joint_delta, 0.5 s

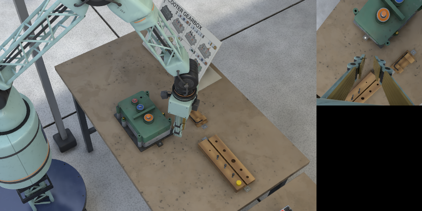R joints 35 39 112 1 30 19, 607 -397 128, -2 2 -100, 81 58 0, 29. Torso joints 154. Camera 6 -1146 1547, 33 50 -80, 84 -55 0

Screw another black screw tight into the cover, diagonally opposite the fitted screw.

R537570356490561101500
